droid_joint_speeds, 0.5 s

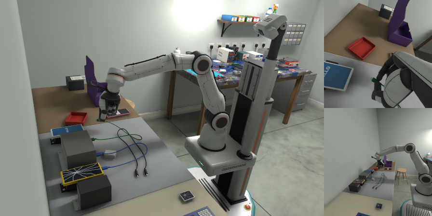R joints 7 20 85 -49 79 83, 683 -154 69, 24 19 -95, -14 -96 -23, 0, tips 24 53 155, 26 78 155, 9 64 89, -15 61 79, -31 60 72. Torso joints 291. Base. Camera 868 1001 727, -38 -82 -44, -92 38 8

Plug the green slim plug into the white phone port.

[0.05, 0.17, -0.13, 0.29, -0.34, -0.34, 1.00, 0.000, 0.000, 0.000, 0.000, 0.000, 0.000, 0.000, 0.000, 0.000, 0.000, 0.000, 0.000, 0.000, 0.000, 0.000, 0.000, 0.000, 0.000, 0.000]
